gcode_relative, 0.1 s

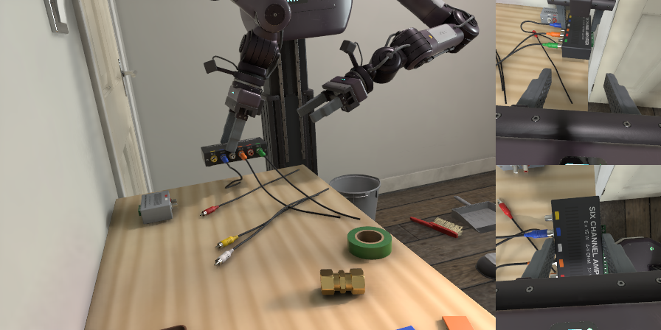R 336 -282 96, 0 -42 -91, -100 0 0, 59. L 329 -88 130, 2 -92 -40, -100 -2 0, 67. Camera 1155 -406 317, -93 18 -32, 23 97 -11

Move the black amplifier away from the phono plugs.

T1 G91 G1 X14.9 Y-2.8 Z9.5 A0.2 B0.1 C2.3 S49.4
